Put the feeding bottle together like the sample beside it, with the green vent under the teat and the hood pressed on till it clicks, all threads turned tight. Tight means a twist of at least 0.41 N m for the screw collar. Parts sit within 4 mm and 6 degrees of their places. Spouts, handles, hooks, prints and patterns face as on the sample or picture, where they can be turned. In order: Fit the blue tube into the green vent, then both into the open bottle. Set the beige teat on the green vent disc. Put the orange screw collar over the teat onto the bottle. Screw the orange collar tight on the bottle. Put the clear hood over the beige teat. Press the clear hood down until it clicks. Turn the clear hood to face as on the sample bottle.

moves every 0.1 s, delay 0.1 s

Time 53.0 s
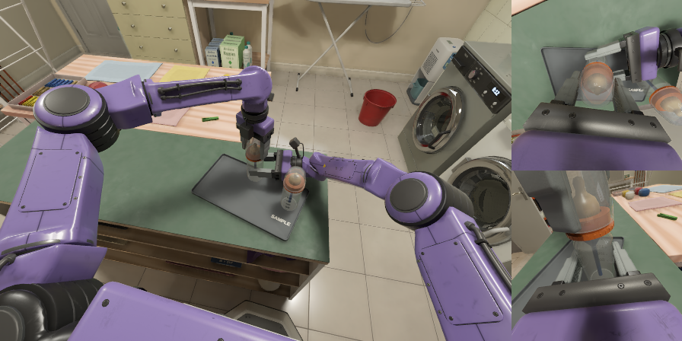C551 R498635365402514515515499599054e571575294 L501619364500600500579500439059e429555322

L500508500
L500511500
L500515499
L500519500
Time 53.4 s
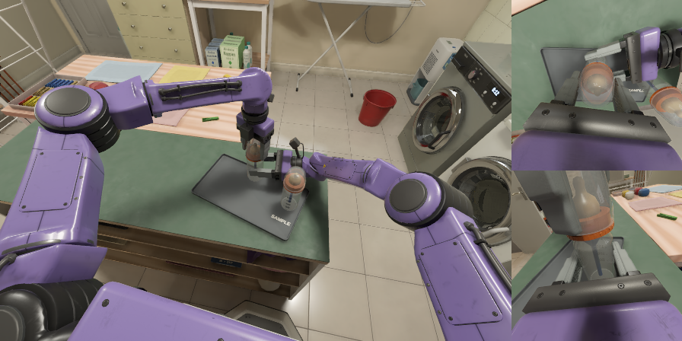C551 R498636365402514515515499599054e571576295 L501620365500600500579500439059e429556323

L499522500
L499524500499500500504
hold
hold
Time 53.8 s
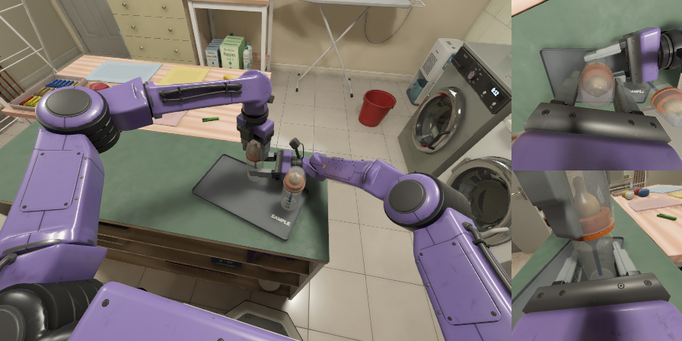C551 R498636365402514515515499599054e571576295 L501622365501600501579500438060e429556323

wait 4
L499513500
L499509500
L499505500
L499501500
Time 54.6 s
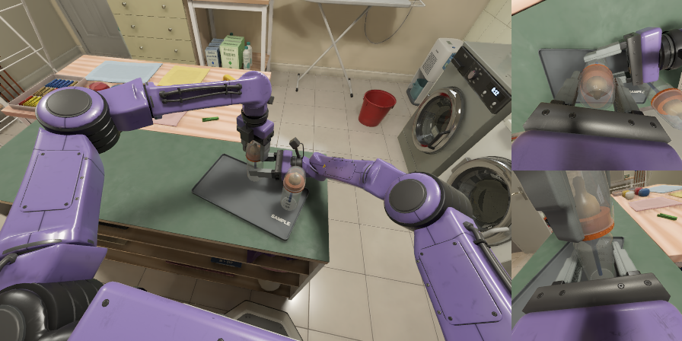C551 R498635365402514515515499599054e571575295 L501621365501600500579500439059e429556323

L499500500
L499500500499500501512
hold
hold
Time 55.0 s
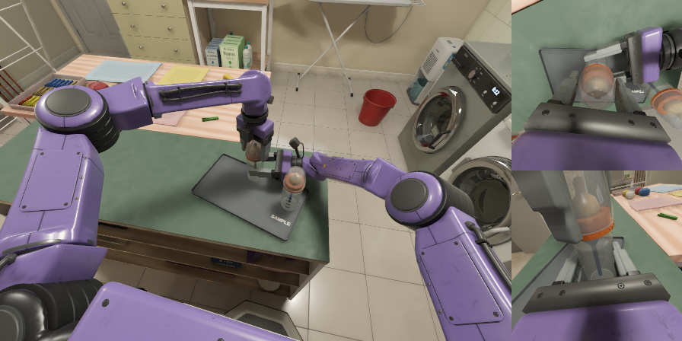C551 R498635365402514515515499599054e571575294 L501621364500600499579500439071e429556322

hold
L500499500e498503500
L500492500
L499483500
L500471500
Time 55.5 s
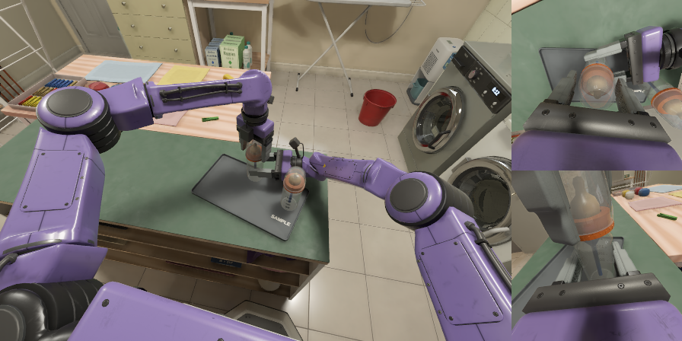C551 R498635365402514515515499599054e571575294 L501620364500600499579500439071e429556322

L500462499
L501463500
L500470500501501500500
L500482500
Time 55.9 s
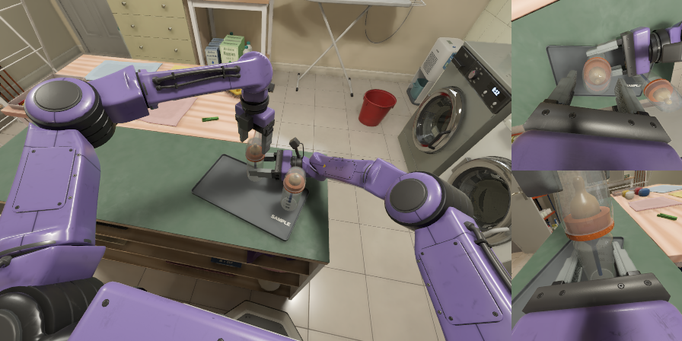C551 R498635365402514515515499599054e571575294 L501609364500600500579500439071e429550321

hold
L500497500500500500500
hold
hold
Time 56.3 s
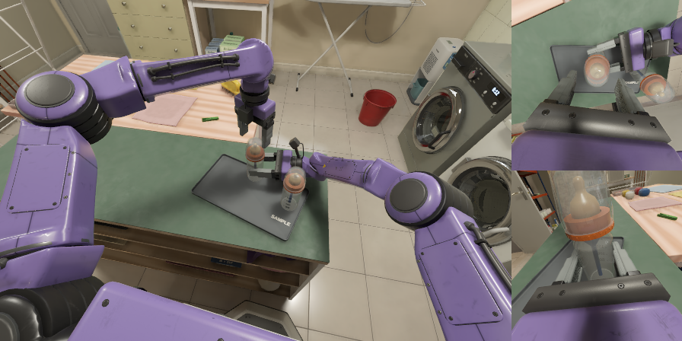C551 R498635365402514515515499599054e571575294 L501606364500600500579500438071e429549321

L500500500500500500460
L500500500500500500460
L500500500500500500460
L500500500500500500480
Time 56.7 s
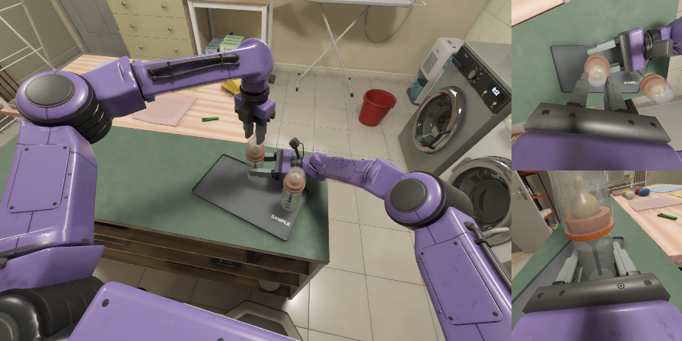C551 R498635365402514515515499599054e571575294 L501606364500600500579500438010e429549321

hold
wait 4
L500502499
L500505499
L500508499
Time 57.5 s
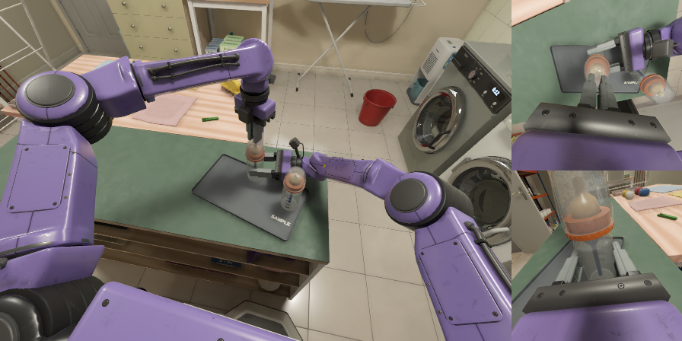C551 R498635365402514515515499599054e571575294 L501606364500600500579500438011e429549321

L500511500e499508502
L500512500
L500513500
L500517500
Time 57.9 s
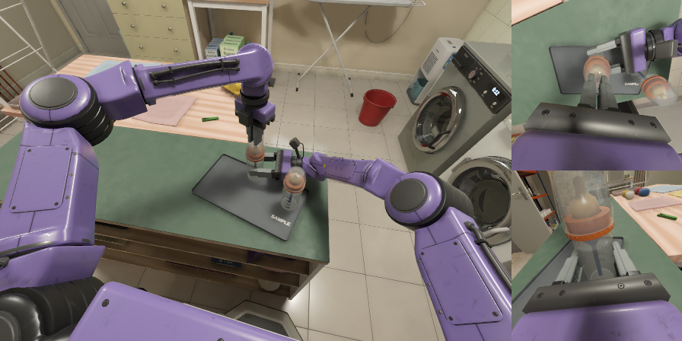C551 R498635365402514515515499599054e571575295 L501608365500600501579500438011e429551322

L500521500
L500523500
L500525501
hold
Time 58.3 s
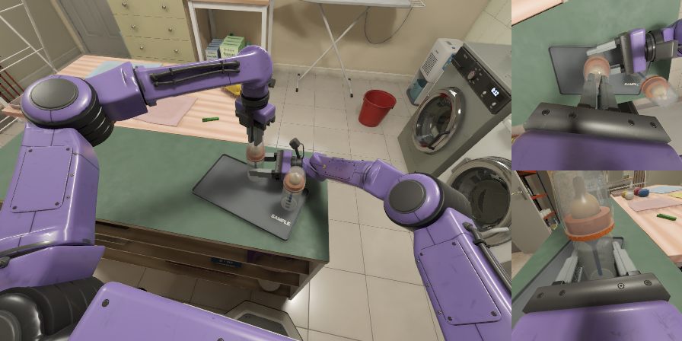C551 R498636366402514515515499599054e571576295 L502609365500600501579500438011e429551322

L499524501
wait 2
L499516501
L499508501
L499500502
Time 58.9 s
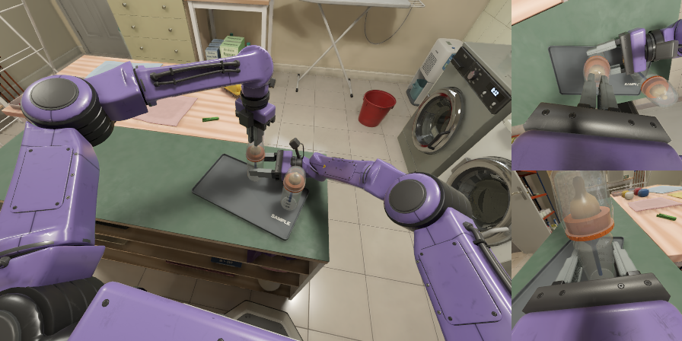C551 R498635365402514515515499599054e571575295 L501608365500600501579500438011e429551322

L500493501
R500500501500500500500 L500492501
L500492500500500500540
L500495500500500500540
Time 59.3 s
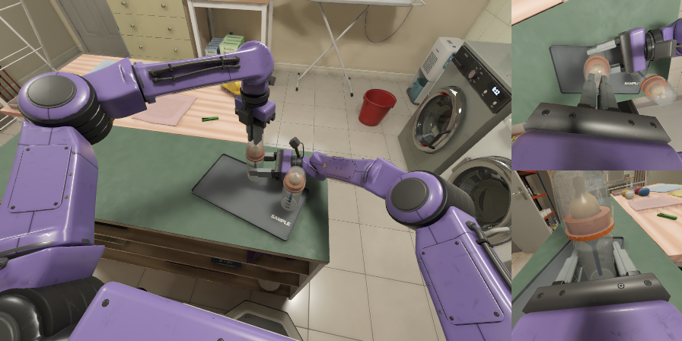C551 R498635365402514515515499599054e571575294 L501607364500600500579500438029e430549321

L500498500500500500540
L500500500500500500521
hold
hold
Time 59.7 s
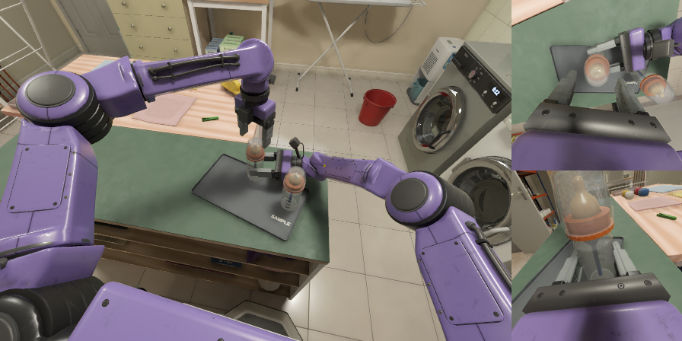C551 R498635365402514515515499599054e571575294 L501606364500600500579500438072e430549321

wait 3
L500503500
L500508500
L500516500e498511503
L500523500
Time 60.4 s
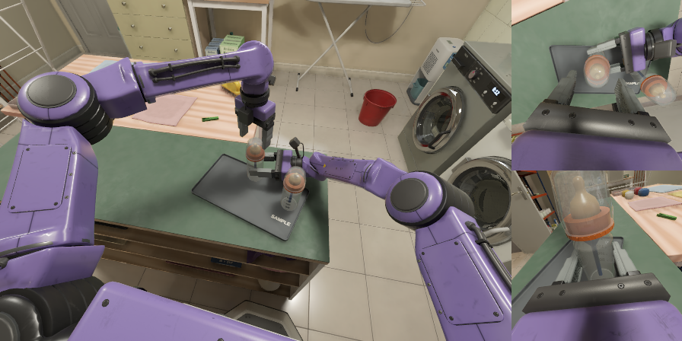C551 R498635365402514515515499599054e571575294 L501608364500600500579500438072e429550321

L500528499
L500529500
L500524500
L500518500
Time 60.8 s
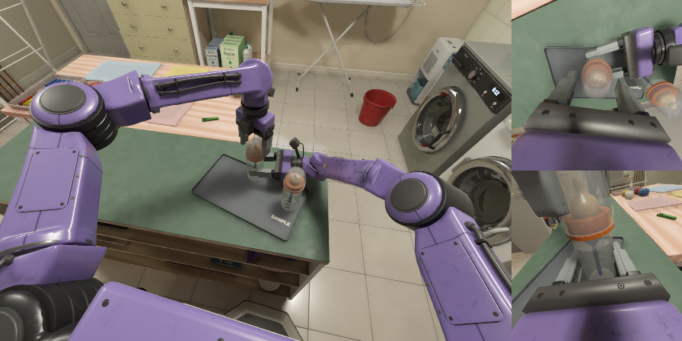C551 R498636365402514515515499599054e571575294 L501618364500600500579500438072e429555322

hold
hold
hold
hold
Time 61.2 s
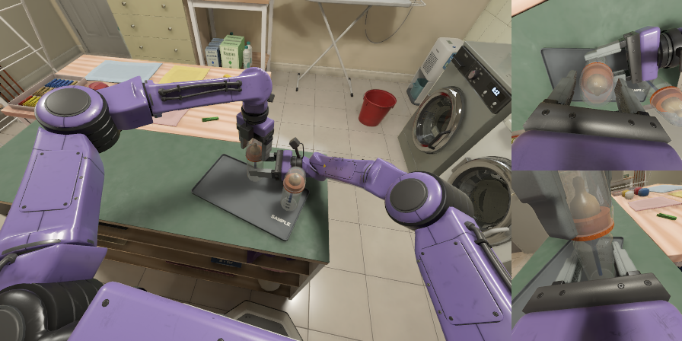C551 R498636365402514515515499599054e571575294 L501620364500600500579500438072e429556322

L500500500500500500481
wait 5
L500499500
L500498500
hold
hold
R500500499500500500519
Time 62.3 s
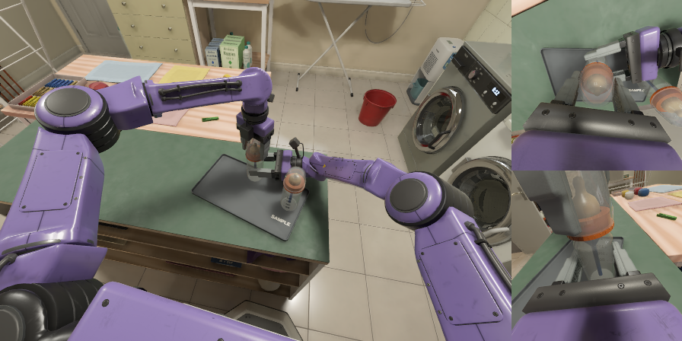C551 R498635365402514515515499599054e571575294 L501620364500600500579500438059e429556322

hold
hold
hold
L500499499500498499500
R504499499 L500499499500489499500
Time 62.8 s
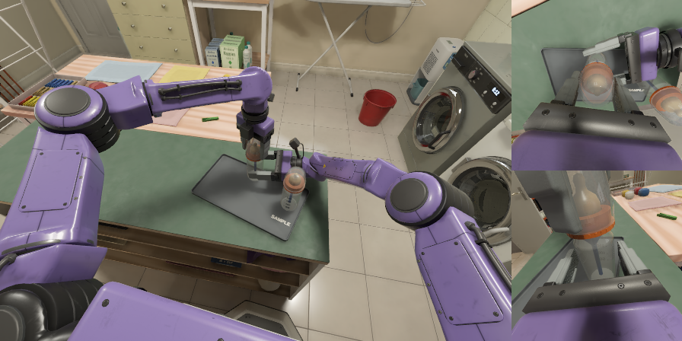C551 R498636365402514515515499599073e571575294 L501620364500600500579500439059e429556322

R510498498 L500499500500477500500
R521496497 L500499500500460500500e502491498
R531494495 L500500500500447500500
R540490494 L500500499500438500500
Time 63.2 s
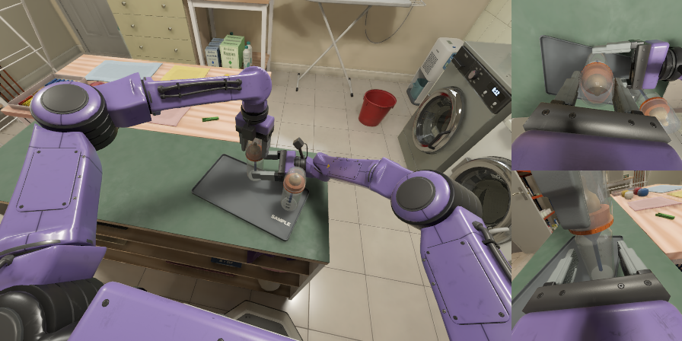C551 R503635364402514515515499599073e575573294 L501619364500600500596500472059e430553322

R545486493 L500499499500435500500e505483496
R547483492 L500499499500434500500
R544482492 L500500500500435500500
R535484494 L500501500499443500500
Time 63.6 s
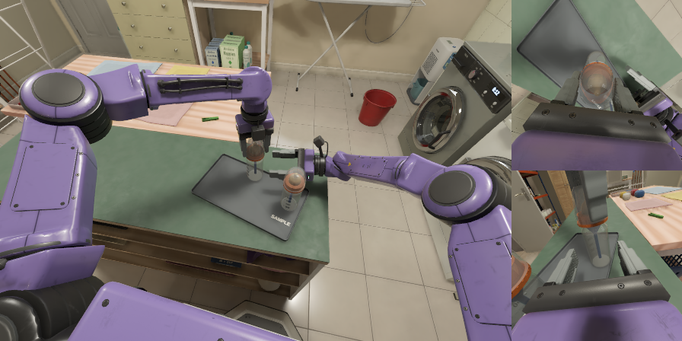C551 R518630362402514516516499599073e585567291 L501619364500600500590499543059e431547320

R525488496 L500502500500454500500e507489497
R515493497 L500501500500471500500
L499501500500486500513
hold
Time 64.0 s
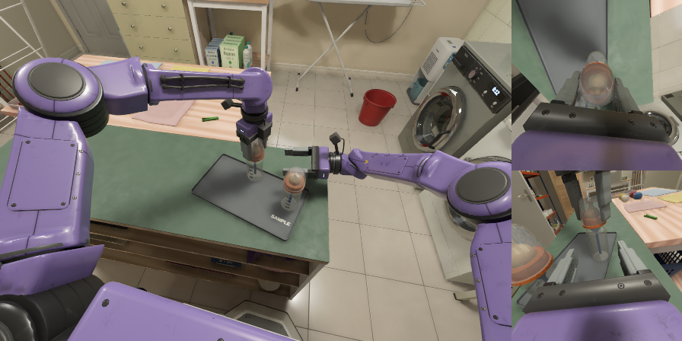C551 R524626361402514515515499599073e589564290 L501620364500600500565500576061e433544319

hold
L500500500
L500499500
L500495500
L500489500
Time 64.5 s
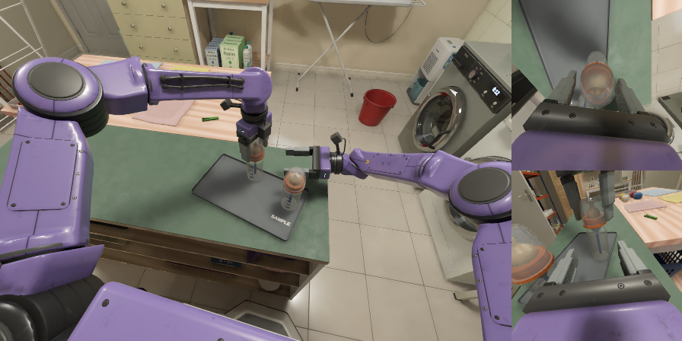C551 R524626361402514515515499599073e589564290 L501619364500600500565500576072e433544319

L500479500
L500469499
L500459497
L500454494
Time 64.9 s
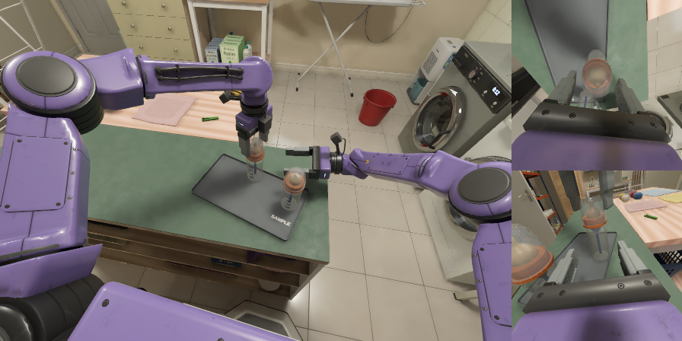C551 R524626361402514515515499599073e589564289 L501611364500600500565500576072e433540317

L500452491e497481490
L500455488e496482490
L500463488e497485491
L500474490e498489493
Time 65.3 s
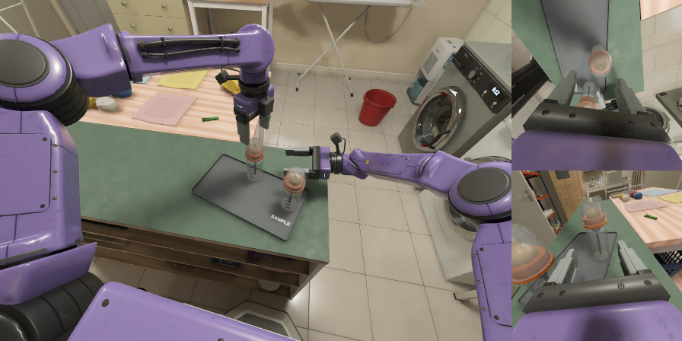C551 R524627361402514515515499599073e589564290 L501596361501600500565499576072e431534314

L500485493
hold
hold
hold
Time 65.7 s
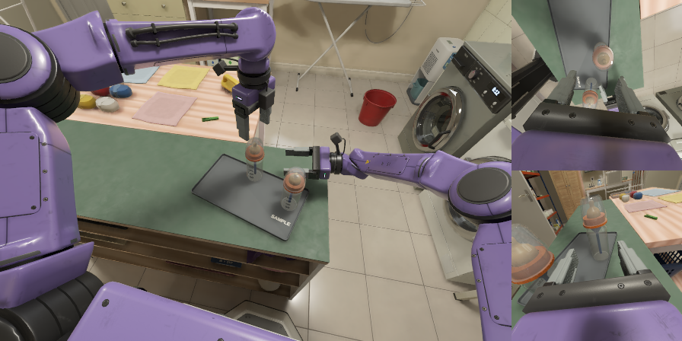C551 R524626361402514515515499599073e589564290 L501592359500600500565500576072e431532313

hold
hold
hold
hold
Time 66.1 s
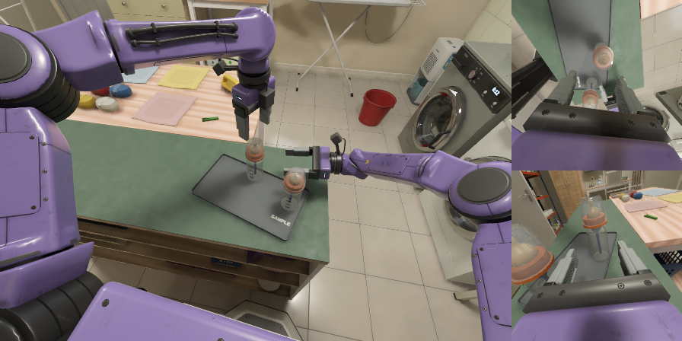C551 R524626361402514515515499599073e589564290 L501592359500600500565500576072e431532313

hold
hold
hold
hold
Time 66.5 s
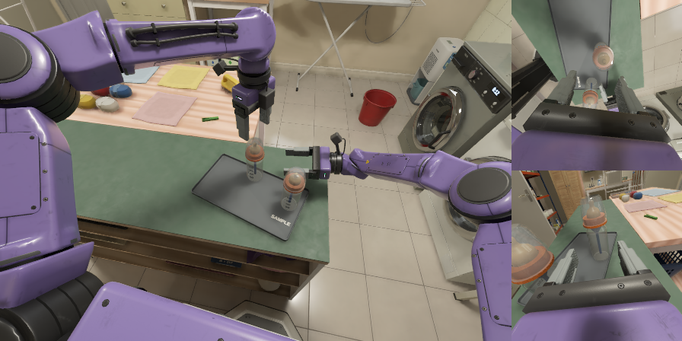C551 R524626361402514515515499599073e589564290 L501592359500600500565500576072e431532313

done
